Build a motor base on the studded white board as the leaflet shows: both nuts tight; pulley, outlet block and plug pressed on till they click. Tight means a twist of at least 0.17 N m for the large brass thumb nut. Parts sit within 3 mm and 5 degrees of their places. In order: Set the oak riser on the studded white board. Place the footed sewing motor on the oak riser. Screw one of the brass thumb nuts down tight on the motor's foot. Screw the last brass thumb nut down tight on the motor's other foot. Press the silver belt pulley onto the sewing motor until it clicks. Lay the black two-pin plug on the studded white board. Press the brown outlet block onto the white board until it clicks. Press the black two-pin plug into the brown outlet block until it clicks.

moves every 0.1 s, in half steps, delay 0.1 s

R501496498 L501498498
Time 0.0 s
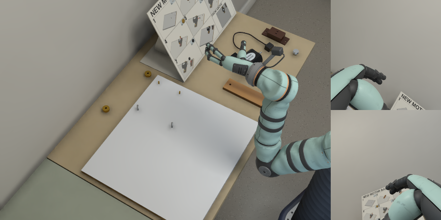C556 R643769533415517450448463577081t513490603i518589604m503590605e763767524 L540745471485517597599501515080t513510603i518411604m503411605e576810416

B502503504
B508511513
B516522525
B523532537
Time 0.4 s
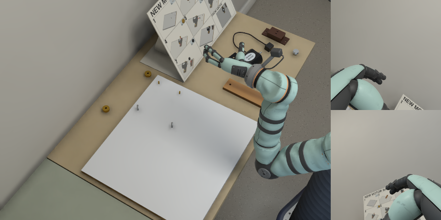C556 R634768531417516447445463575081t513490603i518589604m503590605e753768527 L534744466481517597598502519080t513510603i518411604m503411605e570810411

L484504494 B528540547
B532547554
B534550558
R502496493 B534551559
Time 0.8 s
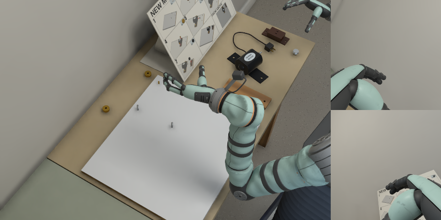C556 R591769519426517435434463565081t513490603i518589604m503590605e711768534 L502745439466517592594501535080t513510603i518411604m503411605e549810391

B533550558
B531545553
B526538545
B521530535
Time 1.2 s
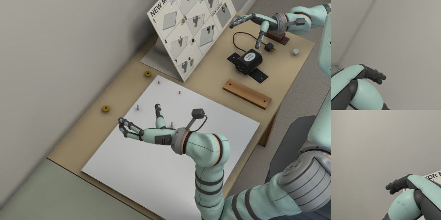C556 R552769500438517424424463553081t513490603i518589604m503590605e669767535 L477745406451517586587501549080t513510603i518411604m503411605e531810368

B514520524
B507509511
hold
hold
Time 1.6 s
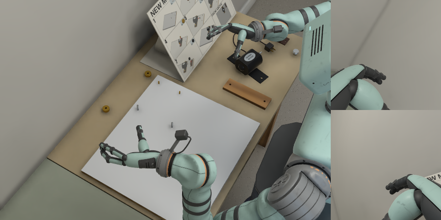C556 R542768494441517421422463550081t513490603i518589604m503590605e657767534 L472745396447517583585501553080t513510603i518411604m503411605e527810361

hold
hold
hold
hold
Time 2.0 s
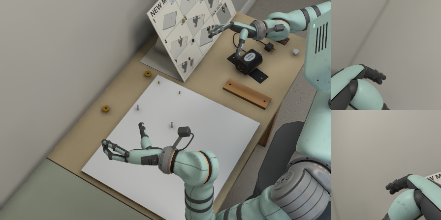C556 R543769495441517421422463550081t513490603i518589604m503590605e657768534 L472745398448517583585501553080t513510603i518411604m503411605e527810361

hold
L504496499
hold
R501496498 L501496498
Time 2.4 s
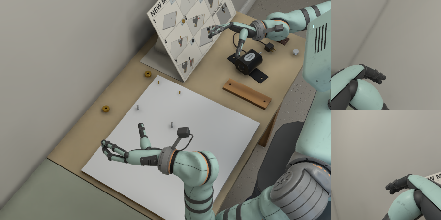C556 R543769495441517421422463550081t513490603i518589604m503590605e657768534 L472745398447517583585502553080t513510603i518411604m503411605e527810361

R501486498e498490501 L503486495e503490503
R503468497501500502500e500474500 L505468494501500502500e517476535
R505454496e499458498 L505454496e530462566
R505454496e498454499 L504454499e538454576
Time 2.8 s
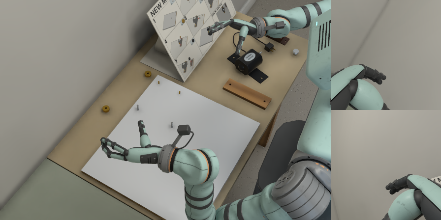C556 R543763495441516421422462550081t513490603i518589604m503590605e658762534 L473739397448516584585502553080t513510603i518411604m503411605e530805369

R501464498e496456499 L502464499e543456573
R498482501499500498500e494472500 L498482501e540466570
Re496490501 L496498499499500498500e525482555
Le509494529
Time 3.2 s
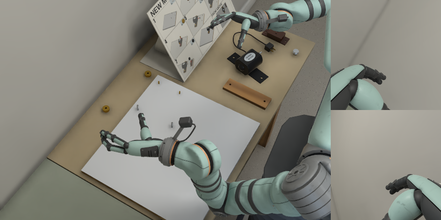C556 R543758495441516421422463550081t513490603i518589604m503590605e657756534 L473734398448517584585502553080t513510603i518411604m503411605e538798383

L499498498
R501496496 L501496498
hold
hold
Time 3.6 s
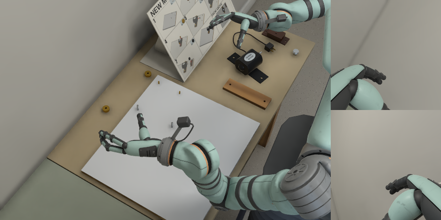C556 R543759495441517421422463550081t513490603i518589604m503590605e657756534 L472734398448517584585502553080t513510603i518411604m503411605e538798385

Ri498500500m500490501
Ri497500500m500463490
Ri496500500m501451469
Ri497500500m502464462
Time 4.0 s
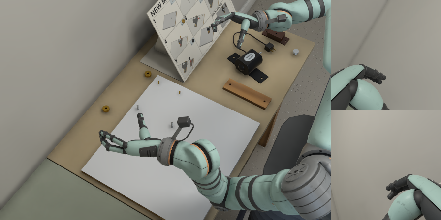C556 R543759495441517421422463550068t513490603i515589604m504552594e657756534 L472734398448517584585502553080t513510603i518411604m503411605e538798385

Rm501484471
Rm501496488
Rm500498494
Rm500500496
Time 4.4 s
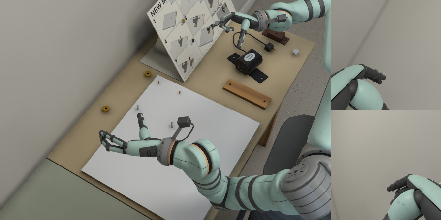C556 R543759495441517421422463550061t513489603i513589604m505537565e657756534 L472734398448517584585502553080t513510603i518411604m503411605e538798385

R510496493t500505501i500496501m500500497
R528496481t500510501i499490501
R543496470t500508502i500492502
R548496467t501524502i501477502m500500498
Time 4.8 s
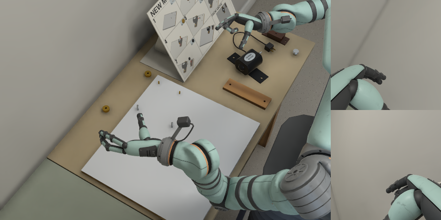C556 R548759492441517421422463550049t513497605i513581605m505537563e662758531 L472734398448517584585502553080t513510603i518411604m503411605e538798385

R538496474t500503500i500497500m501500500
R519496486t500512500i500488500m500500499
Rt499490498i499509498m500500501
Rt500501500i500499500
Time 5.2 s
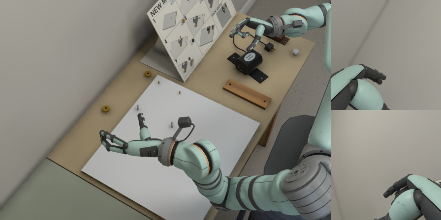C556 R553758489441517421422463550033t513508606i513570606m505537562e667758529 L472734398448517584585502553080t513510603i518411604m503411605e538798385

Rt500493499i500508499
hold
hold
R503494495
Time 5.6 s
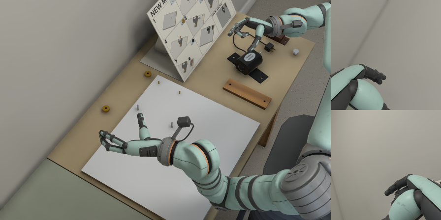C556 R553758489441517421422463550043t513502605i513577606m505537562e667758529 L472734398448517584585502553080t513510603i518411604m503411605e538798385

R502494493
hold
hold
hold
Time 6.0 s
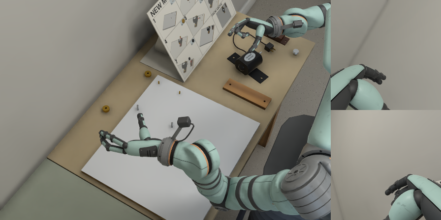C556 R553758488441517421422463550044t513501605i513578605m505537562e667759528 L472734398448517584585502553080t513510603i518411604m503411605e538798385

hold
R502494499496500499500
R501488502487500498500
R498482507478502496500
R497476511470502497500e500506500
R496470516459502496500e497498503
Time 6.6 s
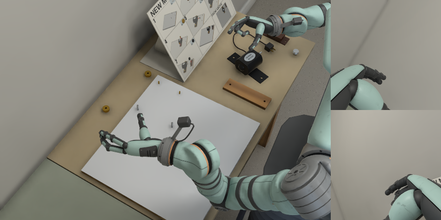C556 R553755490441508420422471555044t513501605i513578605m505537562e667760528 L472734398448517584585502553080t513510603i518411604m503411605e538798385

R496466520451502496500e496504501
R495464526443502496500e498510499
R496462535436502494500e497512497
R494462543429502494500e498510499
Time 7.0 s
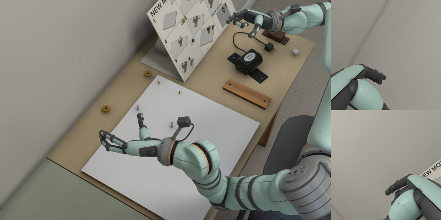C556 R551747495440478423422498562044t513501605i513578605m505537562e667761528 L472734398448517584585502553080t513510603i518411604m503411605e538798385

R494464550421504494500e498508499
R494470556415504494500e498508499
R494476562410502494500e498510499
R495486566406502493500e496510499
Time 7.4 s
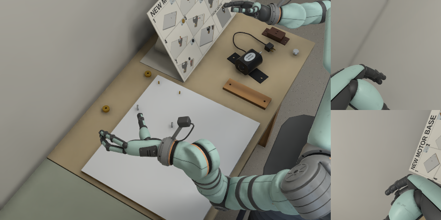C556 R550739508437441450423538552044t513501605i513578605m505537562e666763528 L472734398448517584585502553080t513510603i518411604m503411605e538798385

R495496566402502492500e496508499
R496506564400502493500e496508499
R496516557397502491500e496510499
R496526549397502491500e494510500
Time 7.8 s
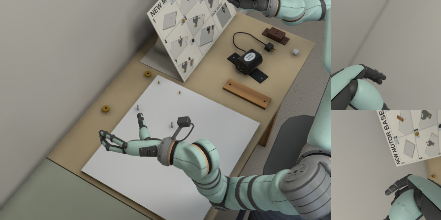C556 R548739523433426495427566517044t513501605i513578605m505537562e666764527 L472734398448517584585502553080t513510603i518411604m503411605e537798385

R497534539397500491500e493508498
R497540526397498489500e496508499
R500544513398496489500e496510499
R501552504402496486500e497512497
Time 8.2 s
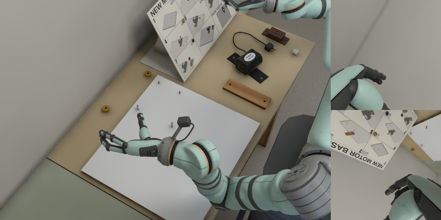C556 R547749535427455551433560457044t513501605i513578605m505537562e665768526 L472734398448517584585502553080t513510603i518411604m503411605e538798385

R509570503397504483500e497522490
R522596504386516476500e500540479
R532616495382520469500e497554470
R538614474387518465500e496556466
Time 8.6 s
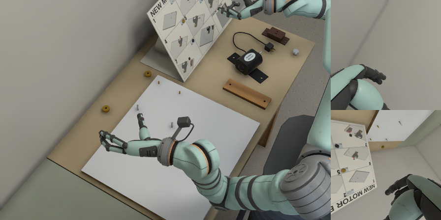C556 R550770537430518569434519427044t513501605i513578605m505537562e665776522 L472734398448517584585502553080t513510603i518411604m503411605e538797385

R539598455396514467500e496550466
R535576443405510470500e495544468
R532556440419504474500e493538471
R528538441433500478500e494532475
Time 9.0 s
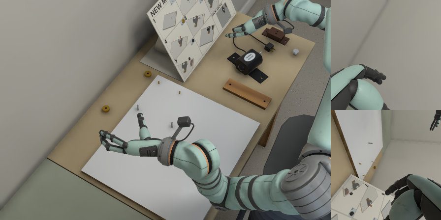C556 R559792526447576537427481434044t513501605i513578605m505537562e665787514 L472734398448517584585502553080t513510603i518411604m503411605e538798385

R524524447444500481500e496524478
R520516456458498485500e495518483
R516508468470496490500e497514489
R511502480481498493500e496508495
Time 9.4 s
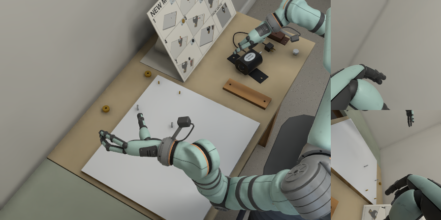C556 R564798516456590507424468443044t513501605i513578605m505537562e664791510 L472734398448517584585502553080t513510603i518411604m503411605e538797385

R505498490491500497500
hold
hold
hold
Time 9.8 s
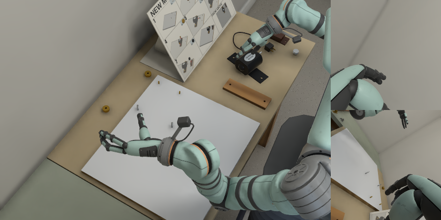C556 R565799513459591498424465446044t513501605i513578605m505537562e664792509 L472734398448517584585502553080t513510603i518411604m503411605e538798385

hold
R500498500
R498498501
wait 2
R503498497502500499500
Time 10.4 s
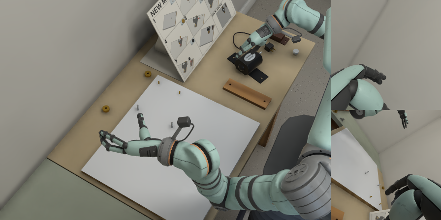C556 R565799513459591498424465446044t513501605i513578605m505537562e664792509 L472734398448517584585502553080t513510603i518411604m503411605e538798385

R506504492504496499500
R509510487508494500500
R512520478514490498500
R518532470520486496500
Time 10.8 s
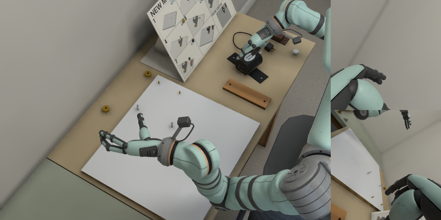C556 R566801512460592501425468442044t513501605i513578605m505537562e665792507 L472734398448517584585502553080t513510603i518411604m503411605e538798385

R524542461524484497500
R527548457529482498500
R529550456530480497500e518518455
R529550456530480497500e519518451
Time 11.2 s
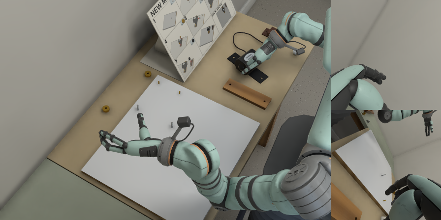C556 R571812504461591514433482428044t513501605i513578605m505537562e670795499 L472734398448517584585502553080t513510603i518411604m503411605e538798385

R523544460527482498500e518514455
R521536466521484500500e515510460
R516526476515488500500e512506469
R512516484510492499500e506504479
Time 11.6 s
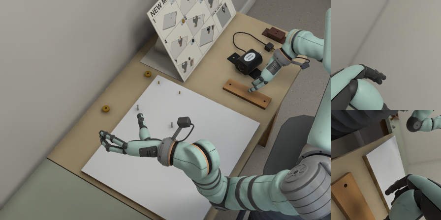C556 R576821496458587525443497418044t513501605i513578605m505537562e674798489 L472734398448517584585502553080t513510603i518411604m503411605e537798385

R505506490e503502489
Re499500498
R502498499500500500500
R502498499
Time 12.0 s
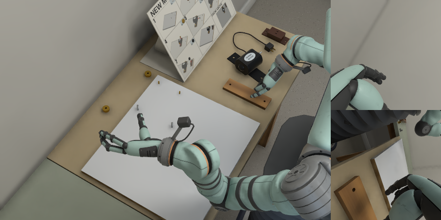C556 R577823495458587527445500416044t513501605i513578605m505537562e675798488 L472734398448517584585502553080t513510603i518411604m503411605e538798385

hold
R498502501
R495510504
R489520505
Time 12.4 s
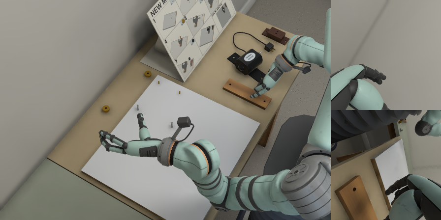C556 R576824495458587527445500416044t513501605i513578605m505537562e674798488 L472734398448517584585502553080t513510603i518411604m503411605e538798385

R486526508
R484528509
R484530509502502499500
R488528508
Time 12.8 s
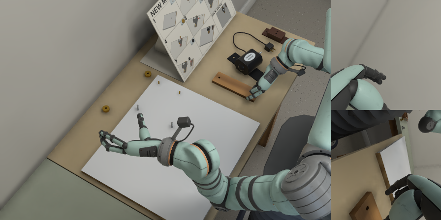C556 R573830498458587527445500416044t513501605i513578605m505537562e670801487 L472734398448517584585502553080t513510603i518411604m503411605e538798385

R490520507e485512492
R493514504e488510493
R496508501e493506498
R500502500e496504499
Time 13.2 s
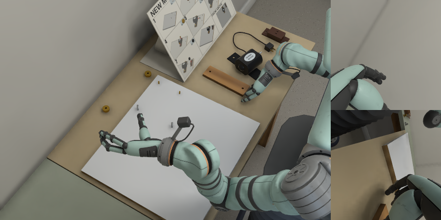C556 R571835499459587528445500417044t513501605i513578605m505537562e668803486 L472734398448517584585502553080t513510603i518411604m503411605e538798385

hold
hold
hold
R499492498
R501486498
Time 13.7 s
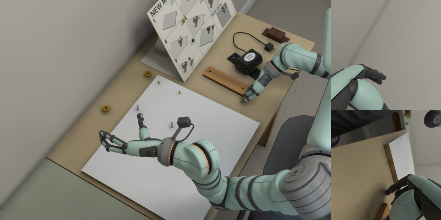C556 R571835499459587528445500417044t513501605i513578605m505537562e668803486 L472734398448517584585502553080t513510603i518411604m503411605e537798385

R505478496
R507470496
R510464493
R512460492
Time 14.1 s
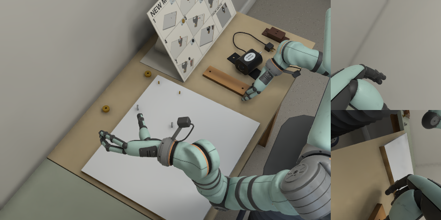C556 R571831499459587528444500417044t513501605i513578605m505537562e669802487 L472734398448517584585502553080t513510603i518411604m503411605e537798385

R504460499
R492462507e487496525
R475470522
R460482533501502502500
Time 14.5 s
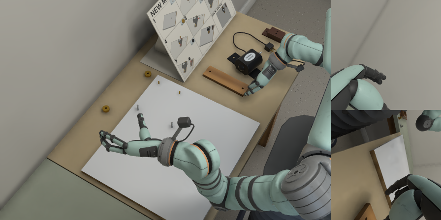C556 R572823499459587528445501417044t513501605i513578605m505537562e669799492 L472734398448517584585502553080t513510603i518411604m503411605e538798385

R453492539
R455498537500502500500e450508530
R464504527500502500500
R478504517
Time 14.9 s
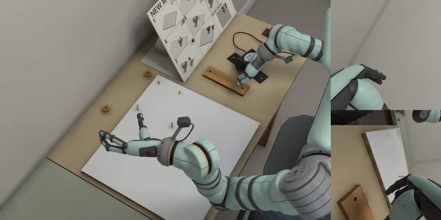C556 R562822507459587528444500417044t513501605i513578605m505537562e659800500 L472734398448517584585502553080t513510603i518411604m503411605e538798385

R490500509
hold
hold
R501498498
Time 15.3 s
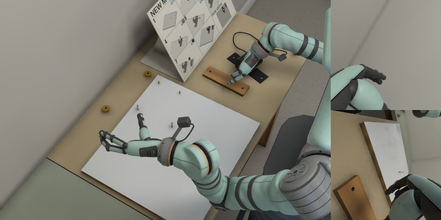C556 R559823510459587529443500418044t513501605i513578605m505537562e656801501 L472734398448517584585502553080t513510603i518411604m503411605e538798385

hold
hold
R498504501
R495512504
R491518505
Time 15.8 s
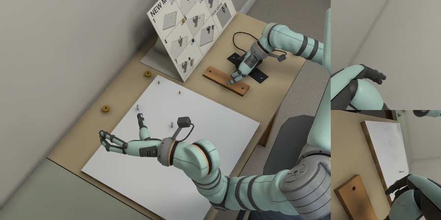C556 R558824510459587529443500418044t513501605i513578605m505537562e655801501 L472734398448517584585502553080t513510603i518411604m503411605e538798385

R490524507500502500500
R486530508
R486532508e479514487
R488526508e482512489
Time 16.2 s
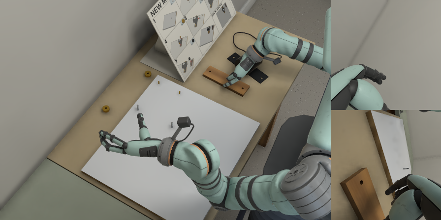C556 R555831512459587529442500418044t513501605i513578605m505537562e652804499 L472734398448517584585502553080t513510603i518411604m503411605e538798385

R490520507e486506494
R493512504e489504497
R496508501
hold
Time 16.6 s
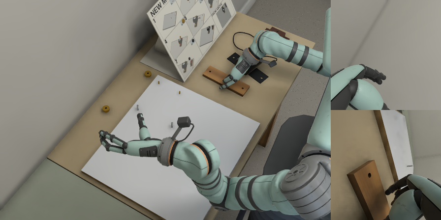C556 R553835514459587529442500418044t513501605i513578605m505537562e650805498 L472734398448517584585502553080t513510603i518411604m503411605e538798385

hold
R502496499
hold
Rt500502500i500498500
Rt500504500i500495500
hold
Rt500504500i500496500
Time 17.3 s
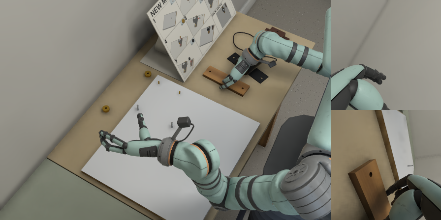C556 R553835514459587529442500418039t513504605i513574605m505537562e650805498 L472734398448517584585502553080t513510603i518411604m503411605e538798385

Rt500503500i500495500
Rt500503500
Rt500503500i500495500
Rt500503500i500495500
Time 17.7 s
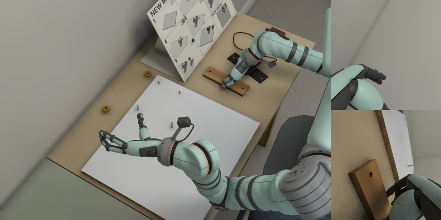C556 R553835514459587529442500418033t513507605i513569605m505537562e650805498 L472734398448517584585502553080t513510603i518411604m503411605e538798385

Rt500503500i500495500
hold
Rt501512499i501489498m500500498
Rt501520497i502481496m500500497
Rt501522497i502479496
Rt501524496i502477495m500500497
hold
Rm500500497
hold
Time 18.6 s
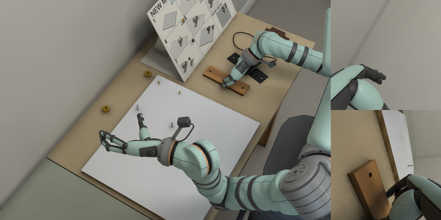C556 R553835514459587529442500418030t513509605i512566605m505537557e650805498 L472734398448517584585502553080t513510603i518411604m503411605e538798385

hold
R502490499m500500498
R499482498
R496474495
R491466490m500500498
